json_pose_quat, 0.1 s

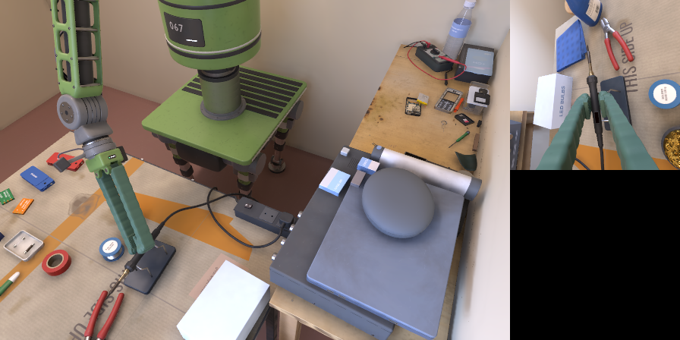R 802 276 100, 38 57 -73, 11 -81 -58, 15. Camera 1035 729 783, -59 -35 -73, -47 88 -4
{"arm": {"position": [0.802, 0.276, 0.100], "rotation": [0.309, -0.930, 0.006, -0.202], "gripper": 0.015}}

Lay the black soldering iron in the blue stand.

{"arm": {"position": [0.802, 0.275, 0.094], "gripper": 0.000}}
